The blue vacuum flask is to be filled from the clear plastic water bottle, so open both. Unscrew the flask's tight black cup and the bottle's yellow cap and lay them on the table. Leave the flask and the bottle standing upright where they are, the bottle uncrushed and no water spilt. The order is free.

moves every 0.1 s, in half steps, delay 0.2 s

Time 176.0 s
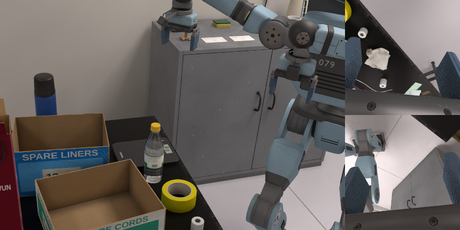C529 R513635617500600500410500544094e518599716 L591640542500600500590500456094e689607523

hold
R490512498498502501500 L492508506504498505500
R474532497497506504500 L476518514511494513500
R451554499496512506500 L458536523522486523500
R427570506495518507500 L442552532532480529500
R410574512493520508500 L436562538540476532500
R402570518492522511500 L434568538543474533500e497592488
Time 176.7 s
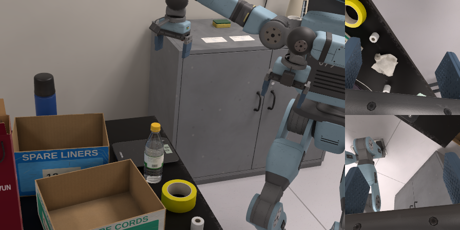C529 R505644617497600498413498550094e516604717 L585646546487599512592516464094e688612521

R398562523491524513500e499546521 L436570538545472529500e495598494
R395554526491526513500e507508519 L439572539550472525500e492608502
R392546530490528516500 L443576539553470523500e496618506
R389544532490530516500 L445580538557468521500e500626513
R386540531490532516500 L445580542560468518500e494626525
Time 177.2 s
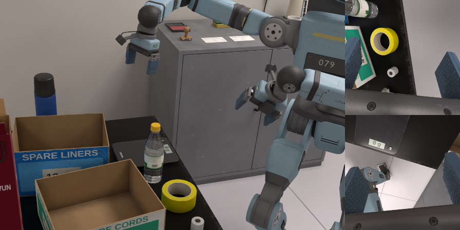C529 R477661623486599492427495568094e515618721 L567665557456579543588548502094e685638519

R383538530488532517500 L447578546562470514500
R381532529488534517500 L450578549567470510500
R382528526486536518500 L454580551570472506500
R381524520485536520500 L454580556571474505500
R379520516485538520500 L455578558573476505500
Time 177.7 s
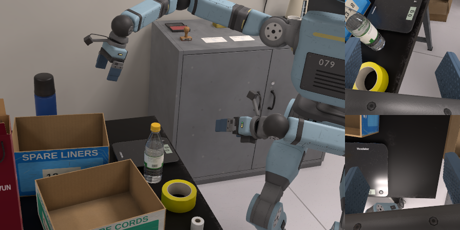C529 R446672631468594489452494588094e514621721 L553686569432539562574540554094e684673528

R395518508488534517500 L460566550565480502500
R420514501491526513500 L470550539549486501500e485572585
R454502496495516509500 L482528522530494501500
R483496497498508505500 L495510509512498501500
L501500502
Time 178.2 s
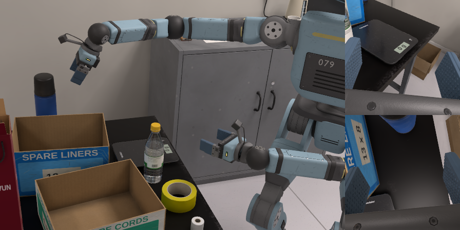C529 R419677633452587490480500598094e509650712 L543704582421502561561502579094e680704554

R499498503
L500502500500500500500
hold
R497500499
R485504496
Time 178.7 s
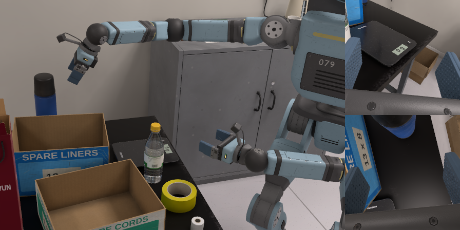C529 R418676633451587491482500598094e509652709 L542705583420500561561500580094e679707557

R470508492
R454514487
R440518482
R438518481
R440518482
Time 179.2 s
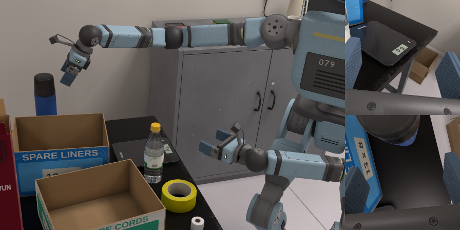C529 R408679631451587491482500598094e507660697 L542704583420500561561500580094e679707557

R448514485
R457512490
R461512492
R466512494
R473508495
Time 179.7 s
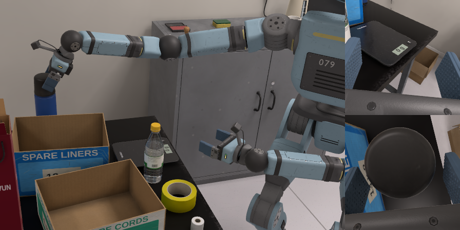C529 R396683628451587491481500598094e505661681 L542704583420500561561500580094e679707557

R481506498
R490502498
hold
hold
R501500502500500500460
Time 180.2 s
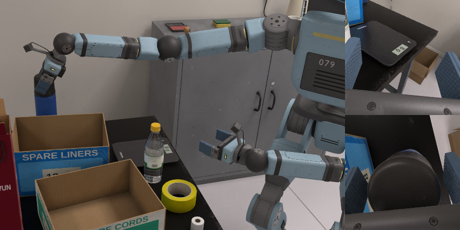C529 R391685627451587491482500598094e504658670 L542704583420500561561500580094e679707557

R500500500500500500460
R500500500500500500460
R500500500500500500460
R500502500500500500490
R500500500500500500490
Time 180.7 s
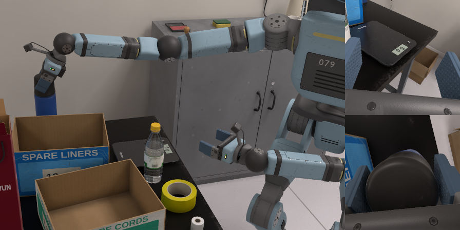C529 R391685627451586491482500598073e504658670 L542704583420500561561500580094e679707557

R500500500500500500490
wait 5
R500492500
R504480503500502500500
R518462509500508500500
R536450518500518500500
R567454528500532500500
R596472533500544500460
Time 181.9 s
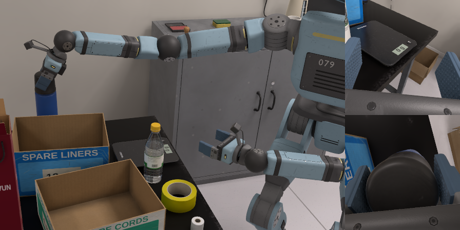C529 R392681628451587492484500599073e504658673 L542705583421500561561500579094e679707557

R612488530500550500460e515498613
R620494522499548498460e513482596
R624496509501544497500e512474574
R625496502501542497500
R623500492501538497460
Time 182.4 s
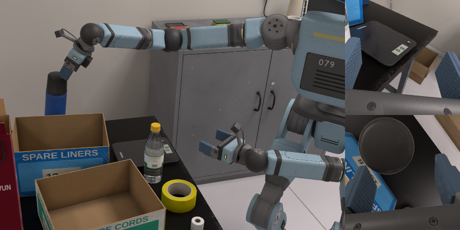C529 R417674634450586511523501597075e507658699 L542705583421500561561500579094e679707557

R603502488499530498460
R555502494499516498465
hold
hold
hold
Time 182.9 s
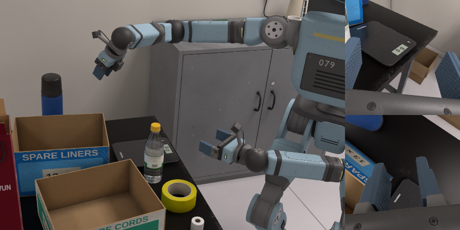C529 R444673633456586525550501587035e509654709 L542704583421500561561500579094e679707557

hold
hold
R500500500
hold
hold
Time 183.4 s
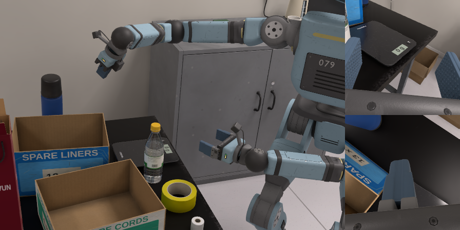C529 R444673633456587525550500587000e509654709 L542704583421500561561500579094e679707557

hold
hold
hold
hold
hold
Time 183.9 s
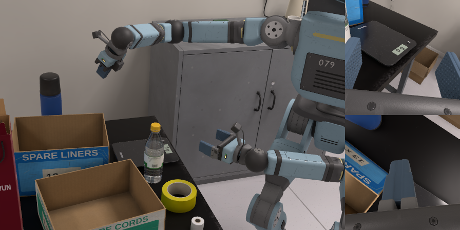C529 R444673633457587525550500587000e509654709 L542704583420500561561500580094e679707557

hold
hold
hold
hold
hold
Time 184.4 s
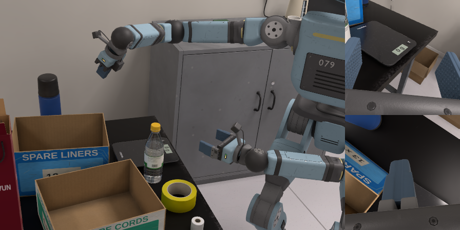C529 R444673633457587525550500587000e509654709 L542705583420500561561500580094e679707557

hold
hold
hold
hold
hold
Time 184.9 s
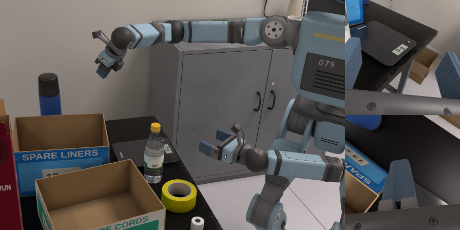C529 R444673633457587525550500587000e509654709 L542705583420500561561500580094e679707557

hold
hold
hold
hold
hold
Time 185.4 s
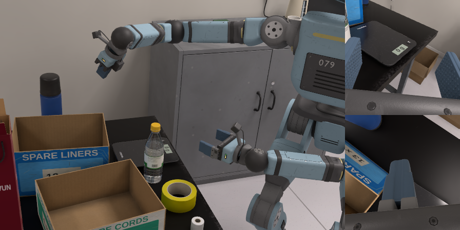C529 R444673633457587525550500587000e509654709 L542704583420500561561500580094e679707557

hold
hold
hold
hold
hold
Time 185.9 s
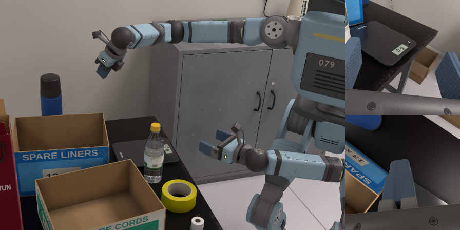C529 R444673633457587525550500587000e509654709 L542704583420500561561500580094e679707557

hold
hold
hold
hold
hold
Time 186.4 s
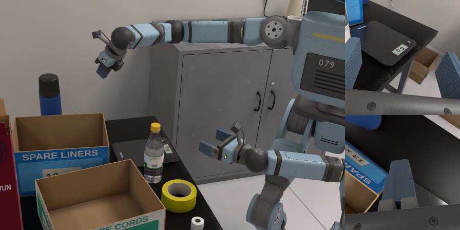C529 R444673633457587525550500587000e509654709 L542704583420500561561500580094e679707557

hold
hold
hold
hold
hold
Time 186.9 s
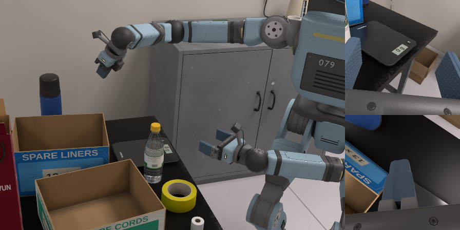C529 R444673633457587525550500587000e509654709 L542704583420500561561500580094e679707557

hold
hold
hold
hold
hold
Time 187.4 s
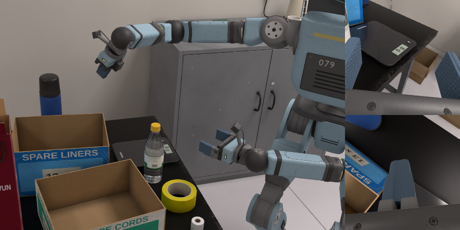C529 R444673633457587525550500587000e509654709 L542704583420500561561500580094e679707557

hold
R488502499500492500540
R474506497500482500540
R458510496500474500540
R448510494500466500540
R444512494500462500540
R444512494500462500540
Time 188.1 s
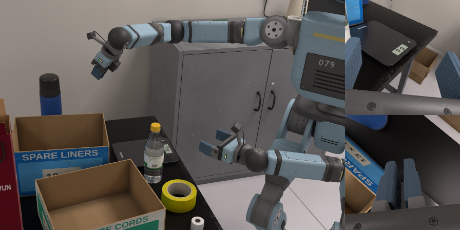C529 R439674632454587520539500592019e509654709 L542704583420500561561500580094e679707557

R443510492499462503535
R445510491499462503500
R446512493500462500500
R445512491500462500500
R443514492500472500500
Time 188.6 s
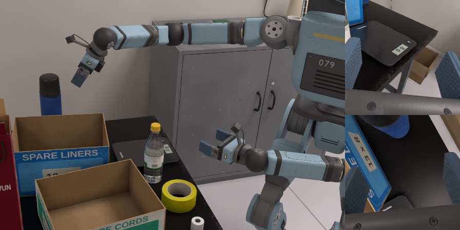C529 R424677631450586502504500600094e508656706 L542705583420500561561500580094e679707557

R442516490500482500500
R438516488
R438518488
R446516489
R455512490501500502500
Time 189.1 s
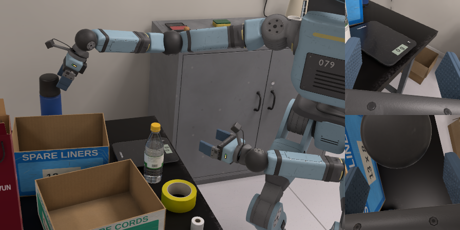C529 R406682628451587491481500598094e506663689 L542704583420500561561500580094e679707557

R465508492
R478506495
R488504497
hold
hold
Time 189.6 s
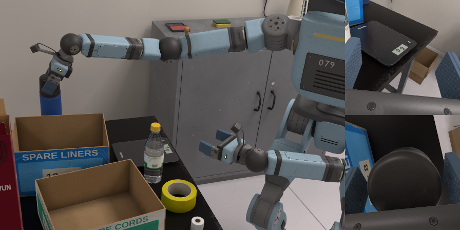C529 R396685626451587491481500598094e505662678 L542705583420500561561500580094e679707557

R501498502500500500460
R500500500500500500460
R500500500500500500460
R500500500500500500460
R500500500500500500490
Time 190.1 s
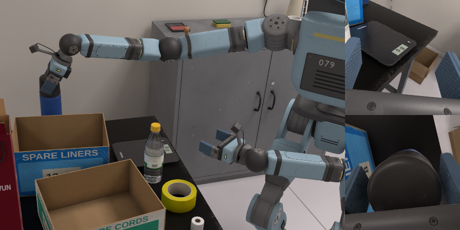C529 R396685626451587491481500598075e505662677 L542704583420500561561500580094e679707557

R500500500500500500490
R502498499500500500490
R502492499
R500484500
R500474500
R502468499
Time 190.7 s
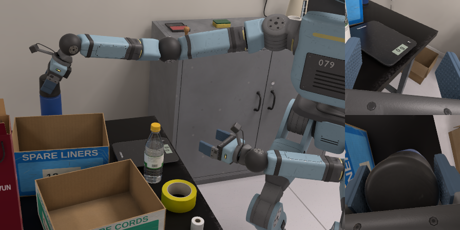C529 R396684626451587491481500598073e505662677 L542705583420500561561500580094e679707557

R503470501
R503480501
R500488500
hold
hold
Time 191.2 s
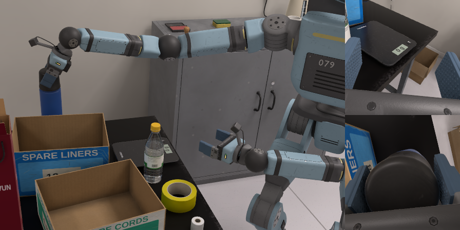C529 R396679626451587491481500598073e504660677 L542705583420500561561500580094e679707557

hold
R523490511500512500500
R547484524500526500500
R575480535500538500500
R598478537500546500500e512488603 L501498502
R611482528500548500500e514476598
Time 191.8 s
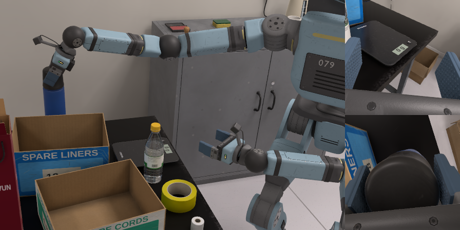C529 R400677628450587495491500600073e505661683 L542705583421500561561500579094e679707557

R616488519500546500500e511468579
R617492508502544499500
R617492499502540499500
R619494489500536500500
R618494483500534500500 L502500499
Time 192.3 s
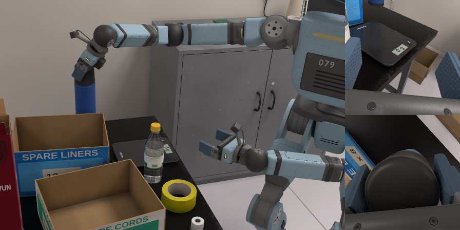C529 R430674634453586516532500595073e508655706 L542705583421500561561500579094e679707557

R617496475500530500500e500500500
R612498470500524500500e497496493
R599498470500518500500e495498485
R586496472500514500500e493492481
R571496472500510500500e492476488
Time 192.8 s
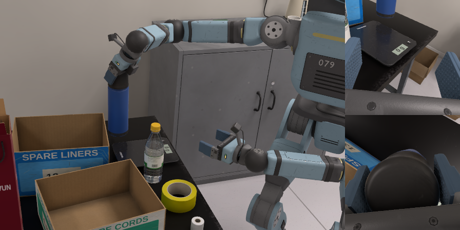C529 R461674629459586529558500582073e509653709 L542705583421500561561500579094e679707557

R559498476500508500500e491468486
R552498479499506498500e492466488
R548496479499504498500e492466488
R548496479500504500500e491466482
R550496476e491472478
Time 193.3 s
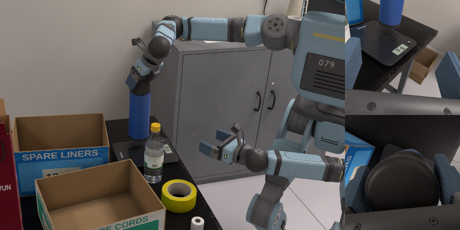C529 R480674621462587533565500576073e507647705 L542705583420500561561500580094e679707557

R552496475500502500500e491476478
R562498468e491472469 Le502500499
R574498460500498500500e490468456 Le499500498
R585496450500496500500e490468443 Le497500499
R593496444500494500500e490472429
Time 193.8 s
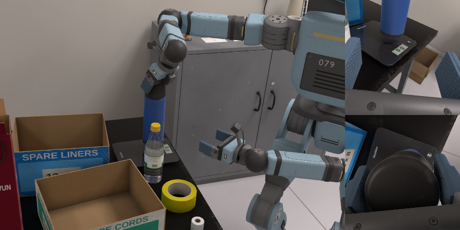C529 R494674615463587534567500574073e505639698 L542705583420500561561500580094e679707557

R596496440500490500500e491476422
R597498438500486500500e495482411
R591498440500484500500e498478414
R577498447500482500500e503470423
R562496454500484500500e507462432
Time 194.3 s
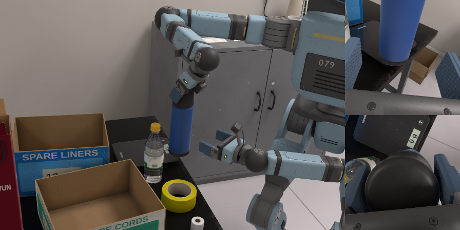C529 R519674599460586531561500580073e502632679 L542705583420500561561500580094e679707557

R552496461500486500500e508460443
R546498467500486500500e510462451
R544498467499486498500e511462455
R541498469500486500500e512464456
R530496474500488500500e512470465
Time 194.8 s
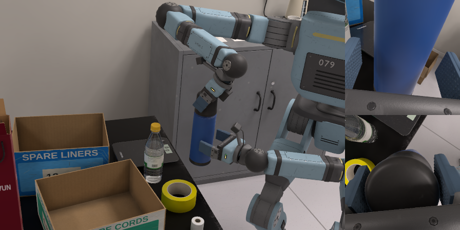C529 R536674587456586524548500588073e504623660 L542705583420500561561500580094e679707557

R519498484500492500500e509478478
R508498494
hold
hold
L500498500500500500460
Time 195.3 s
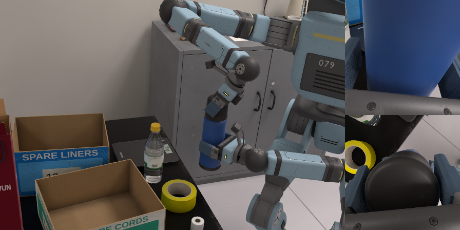C529 R543674582454586520540500592073e507616652 L542705583421500561561500579094e679707557

L500498500500500500460
L500500500500500500460
R503498501 L500500500500500500490
L500500500500500500490
L500500500500500500490
hold
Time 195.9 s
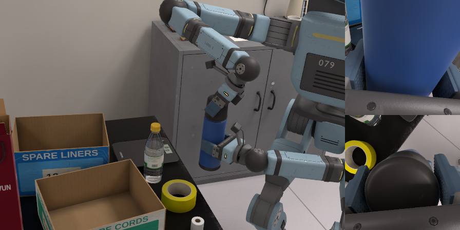C529 R543674582454586520540500592073e507616652 L542705583421500561561500579073e679707557

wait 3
R502498499500490500500
R501498497500480500500
R501498497502466499500
R501496497502452499500
R501496497502442499500e493496532
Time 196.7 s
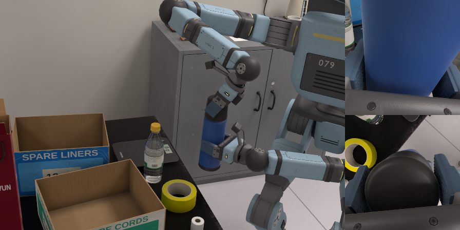C529 R543674581452586517534501594073e507616653 L542705582418500557557500582073e680707557

R500496496502434499500
R502496495502432499500
R502498495502434499500
R502498495500438500500e494504547
R503496496500440500500
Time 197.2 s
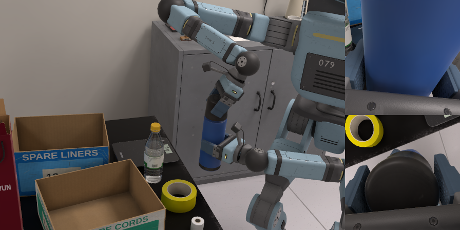C529 R543674580451587491482500598073e505617661 L542705583420500560560500580073e679707557

R505496496501440502500
R505498497501440502500
R504498498500440500500e498514552
R504498498502440499500
R505498497501440502500
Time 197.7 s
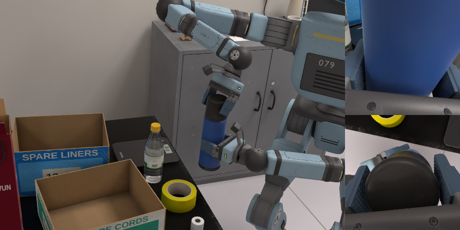C529 R543674578466587463427500569073e503621677 L542705583421501561561501579073e679706557

R505500497501446502514
R502500499501466502500
hold
hold
R501500502502508499500
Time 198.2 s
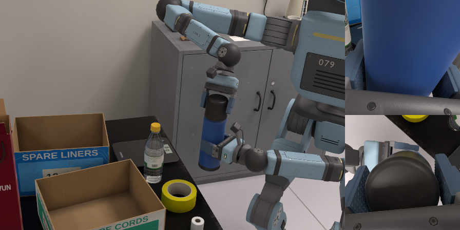C529 R544674578482587453407500537085e503624685 L542705583420500561561500580073e679706557

R498502505510540493500e502478463
R496504506518576487500
R499504507521592483500
R502504508519594480500e504480436
R500504509515594475500e504486454
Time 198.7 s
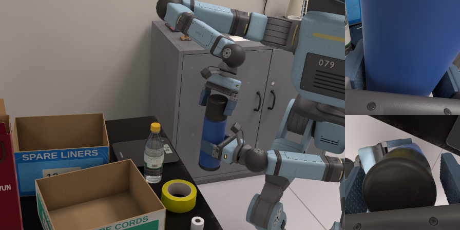C529 R544674579473592471428501569087e503621678 L542705583421500561561500579073e679707557

R503502507509594473500e503494470
R505502506503594474500e502498486
R506502504499594474500
R505502502493592472500
R504504500492586475460
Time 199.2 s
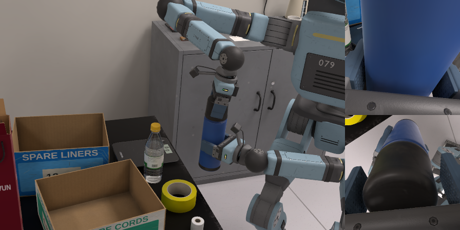C529 R545675580485599501510501600087e504618667 L542705583421500561561500579073e679707557

R502502499495554485460
R502500499497518495460
R502498499498502501490
R502498499498498501490
R500500500499484498490e501494502
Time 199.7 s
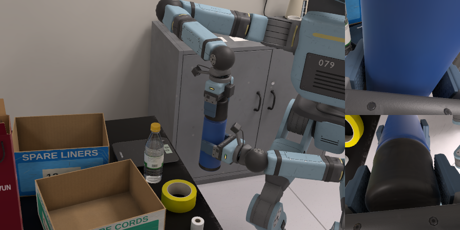C529 R545676580500600501557500582073e503621671 L542705583421500561561500579073e679707556

R500500500499466498500
R502498499499434498500
R502498499499406498500
R500500500499394498500e499504503
R501498502499392498500
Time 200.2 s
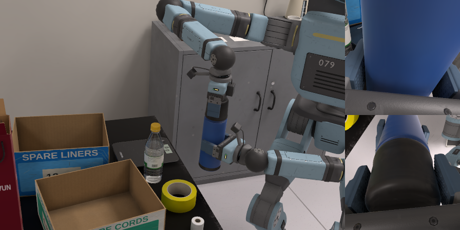C529 R545675580500600501513500599073e503621670 L542705583420500561561500580073e679707557

R503498501500392500500
R503498501500392500500e500502500
R500500500502392499500
R501498502502392499500
R501498502500392500500e501498502
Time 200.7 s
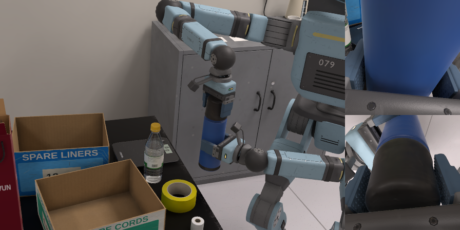C529 R545675580500600500429500570073e503622671 L542705583420500561561501580073e679707557

R501498502500392500500
R500498500500392500500
R500498500501394502500
R498498501501394502500e500498500
R499498503501392502500
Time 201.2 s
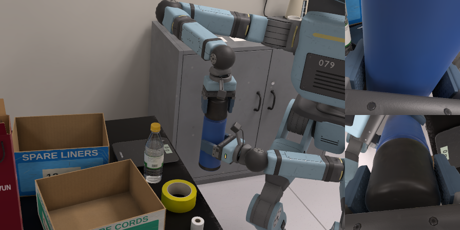C529 R546675580500600500403500476073e503623671 L542705583420501561561500580073e679707556

R501498502501392502500
R500498500501392502500e499502498
R498498501501392502500
R498498501501392502500e500498500
R498498501499392503500
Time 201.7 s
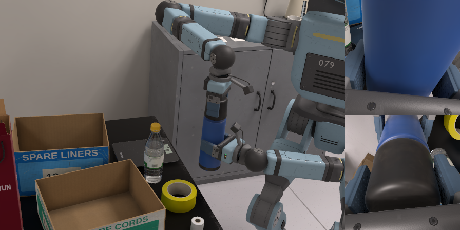C529 R546675580501600500470500405073e503624671 L542705583420500560560500580073e679707557

R497498499499392503500
R497496499499392503500e500500500
R499496498499392503500
R500492500499394503500
R500492500498394501500e502496499
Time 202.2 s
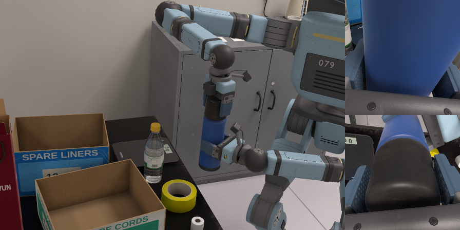C529 R546675581501600501574500432073e503625671 L542705583420500560560500580073e679707557

R499490498500392500500
R500492500500400500500
R500496500500438500500
R500500500500478500500
hold
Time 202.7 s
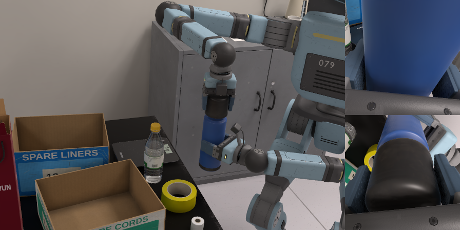C529 R546673580500600500599500510073e503625671 L542705583420500561561500580073e679707557

hold
R500480500
R500460500
R500438500e502476504
R495426504500504500500e503470507
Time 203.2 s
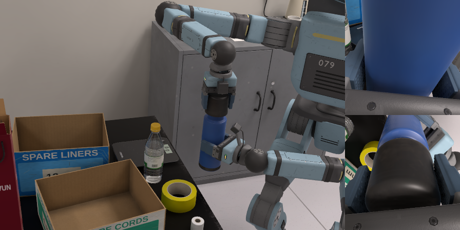C529 R545669580500600500599500514073e503624671 L542705583421500561561500579073e679707557

R475430526500518500500
R448450549500530500500
R429492570500534500500
R420534579500532500500
R421558580500530500500
